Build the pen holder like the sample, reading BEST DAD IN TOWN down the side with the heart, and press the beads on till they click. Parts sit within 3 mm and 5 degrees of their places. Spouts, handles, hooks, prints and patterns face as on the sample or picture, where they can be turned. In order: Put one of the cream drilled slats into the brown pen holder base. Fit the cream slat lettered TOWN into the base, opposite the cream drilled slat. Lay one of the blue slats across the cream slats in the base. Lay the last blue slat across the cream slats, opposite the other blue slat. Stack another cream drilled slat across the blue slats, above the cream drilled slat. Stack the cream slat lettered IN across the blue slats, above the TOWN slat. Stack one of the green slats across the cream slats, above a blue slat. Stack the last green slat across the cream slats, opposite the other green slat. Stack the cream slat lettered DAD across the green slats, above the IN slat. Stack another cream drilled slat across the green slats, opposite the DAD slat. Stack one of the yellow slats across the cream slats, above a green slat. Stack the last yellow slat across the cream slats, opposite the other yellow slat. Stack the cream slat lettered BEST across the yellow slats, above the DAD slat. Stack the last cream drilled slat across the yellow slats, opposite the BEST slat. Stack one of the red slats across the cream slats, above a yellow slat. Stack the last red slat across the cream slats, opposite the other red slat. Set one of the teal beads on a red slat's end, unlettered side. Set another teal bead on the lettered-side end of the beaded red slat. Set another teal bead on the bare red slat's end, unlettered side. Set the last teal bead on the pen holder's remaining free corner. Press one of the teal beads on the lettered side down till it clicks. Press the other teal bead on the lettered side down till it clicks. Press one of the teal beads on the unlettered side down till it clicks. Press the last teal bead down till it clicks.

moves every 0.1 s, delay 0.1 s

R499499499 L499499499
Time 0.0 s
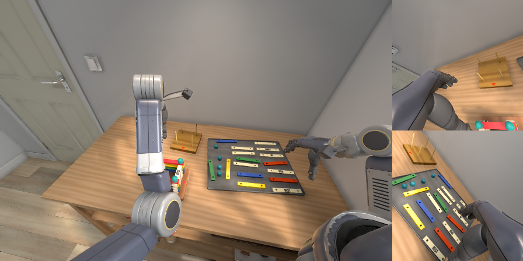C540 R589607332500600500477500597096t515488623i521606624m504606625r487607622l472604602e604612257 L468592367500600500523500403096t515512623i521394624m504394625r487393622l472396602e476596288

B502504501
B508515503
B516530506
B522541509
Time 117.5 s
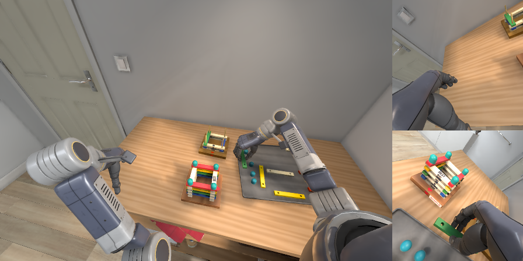C540 R552631366500600499400500508013t515533624i524561625m507560625r490542557l478542551e592604297 L439607323500600500511500401096t515512623i521394624m504394625r487393622l472396602e469620272

R478475543501510500500
R478476544501510499500
R478481545501509499500
R478486543501509500500
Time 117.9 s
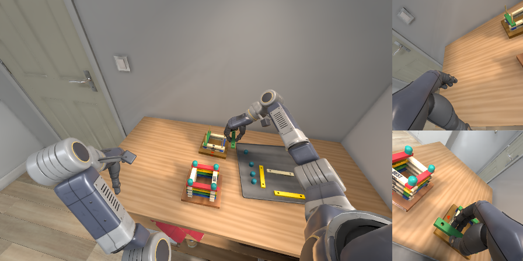C540 R543621386500600499403500522013t515533624i524561625m507560625r490542556l478542551e583591312 L439607323500600500511500401096t515512623i521394624m504394625r487393622l472396602e469620272

R483493533501507500500
R490498521501505500500
R496500509
hold
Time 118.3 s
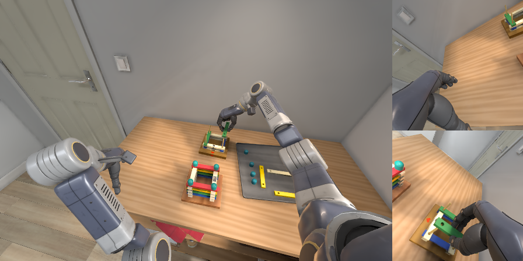C540 R538620396500600499405500530013t515533624i524561625m507560625r490542556l478542551e575585318 L439607323500600500511500401096t515512623i521394624m504394625r487393622l472396602e469620271

R500499499
Re501497500
hold
hold
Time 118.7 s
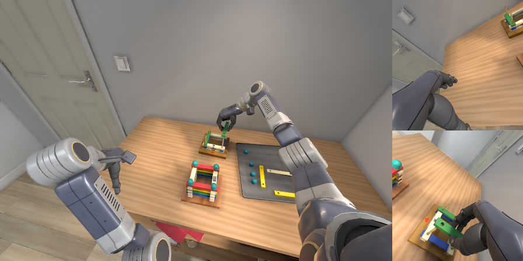C540 R538620397500600500405500530013t515533624i524561625m507560625r490542556l478542551e575584318 L439607323500600500511500401096t515512623i521394624m504394625r487393622l472396602e469620272

R499505498500498500500
R499510497500496500500
R499511498500497500500
R499509498
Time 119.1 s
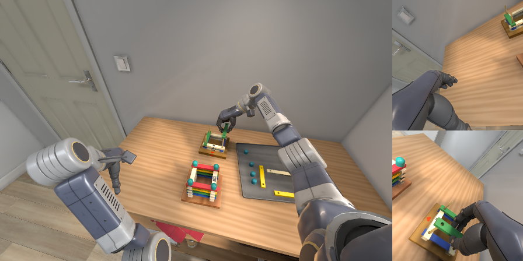C540 R538623397500600500404500526013t515533624i524561625m507560625r490542556l478542551e574585319 L439607323500600500511500401096t515512623i521394624m504394625r487393622l472396602e469620272

R499507498
R500506499
R500506499
R499505498
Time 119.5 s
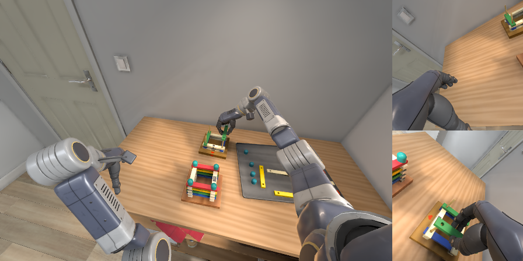C540 R538627397500600500404500526013t515533624i524561625m507560625r490542556l478542551e574586318 L439607323500600500511500401096t515512623i521394624m504394625r487393622l472396602e469620272

hold
R499500498
hold
hold
R499507499
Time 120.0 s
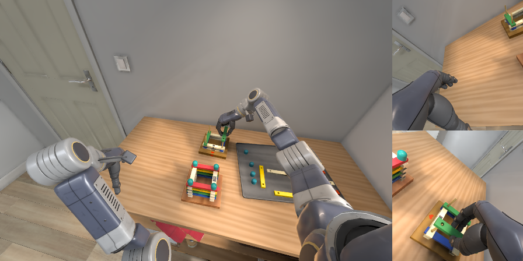C540 R538628396500600500404500526013t515533624i524561625m507560625r490542556l478542551e574587318 L439607323500600500511500401096t515512623i521394624m504394625r487393622l472396602e469620272

R499516499
R499525499
R500528498
R500522498
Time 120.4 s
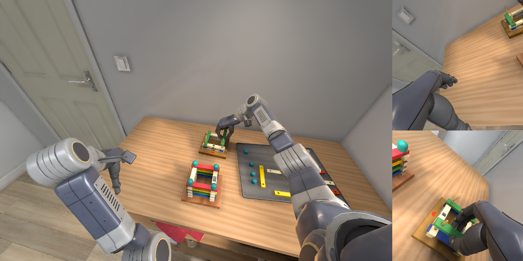C540 R538637396499600500403500526013t515533624i524561625m507560625r490542556l478542551e572591317 L439607323500600500511500401096t515512623i521394624m504394625r487393622l472396602e469620272

R500513498t500515496i499493498m499492497r500501500
R499505498t500505499i500498499m500497499
Rt500499500i500501500m500501500r500499500
Rt500498500i500502500m500502500r500499500
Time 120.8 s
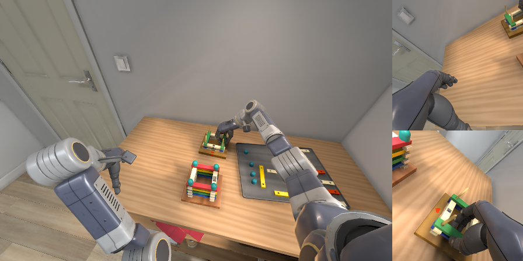C540 R538641396500600500404500526015t515531625i524562625m507561626r490542556l478542551e572592317 L439607323500600500511500401096t515512623i521394624m504394625r487393622l472396602e469620272

Rt500497500i500503500m500503500
Rt500497500i500504500m500504500
Ri500503500m500504500r500500501l500500501
Rr500500503l500499503
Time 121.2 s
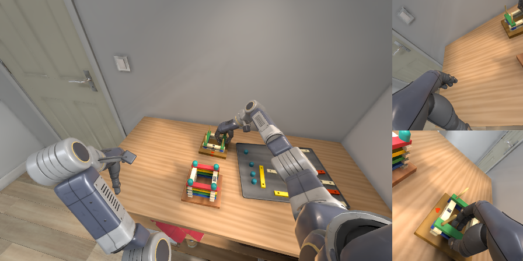C540 R538641396500600500404500526023t515528625i524566625m507565626r490542556l478542551e572592317 L439607323500600500511500401096t515512623i521394624m504394625r487393622l472396602e469620272

Rr500499503l501497504
Rr500499507l501498505
Rr500499505l501499503
Rr500500504
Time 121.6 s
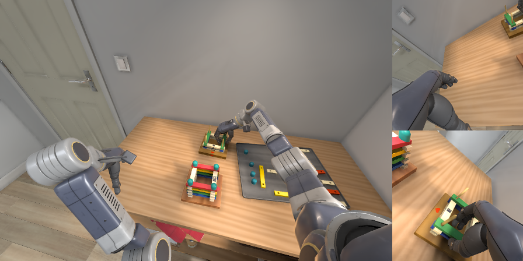C540 R538641396500600500404500526024t515527625i524566625m507566626r490540563l479539556e572592317 L439607323500600500511500401096t515512623i521394624m504394625r487393622l472396602e469620272

Rr500500502l500500502
Rr500500502
hold
R500498499r500500501l500500502
R500491499
R499481498
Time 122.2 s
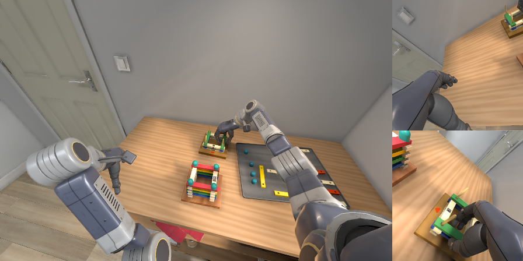C540 R538640397500600500404500526024t515527625i524566625m507566626r490540566l478539559e572592317 L439607323500600500511500401096t515512623i521394624m504394625r487393622l472396602e469620272

R501466497e508487501
R507457495500503499500
R521466487500509500500
R534483480500515500500
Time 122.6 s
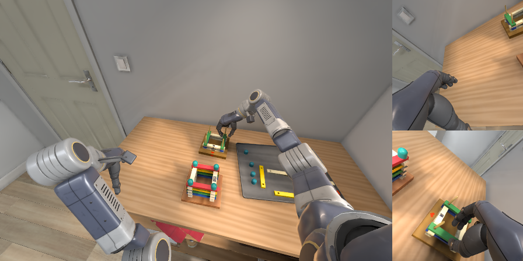C540 R542625394500600500405500532024t515527625i524566625m507566626r490540566l478539560e579589315 L439607323500600500511500401096t515512623i521394624m504394625r487393622l472396602e469620271

R542498476500518500500
R543506476500518500500
R543510476500518500500e526521465
R543511476500519500500e523519464
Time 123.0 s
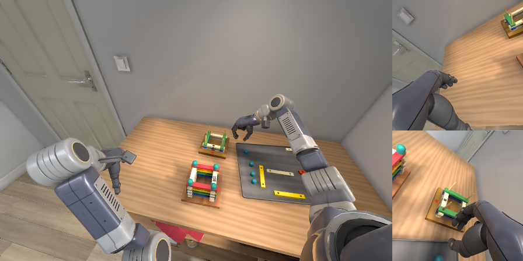C540 R560627384500600501417500556024t515527625i524566625m507566626r490540566l478539560e593600300 L439607323500600500511500401096t515512623i521394624m504394625r487393622l472396602e469620272

R543510476500519500500
R543510476499519500500
R543510476499519500500
R543510476500518500500
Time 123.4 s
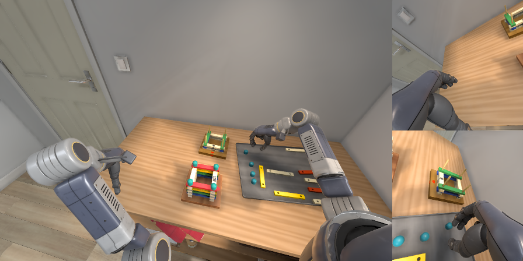C540 R580632374500600500437500578024t515527625i524566625m507566626r490540566l478539560e599608284 L439607323500600500511500401096t515512623i521394624m504394625r487393622l472396602e469620272

R543510476500518500500
R543510476500519500500e504512470
R543510476500519499500
R543510476500518499500
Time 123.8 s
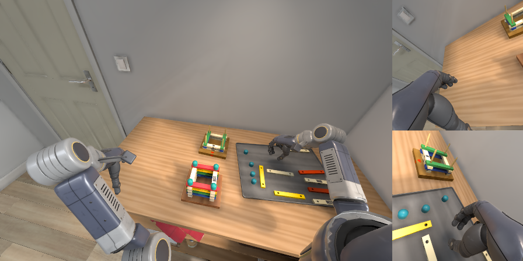C540 R599637364500600500462500593024t515527625i524566625m507566626r490540566l478539560e600614270 L439607323500600500511500401096t515512623i521394624m504394625r487393622l472396602e469620272

R543510476500518500500
R544510476499519500500
R544510476499519500500
R543509476500519500500e498504482
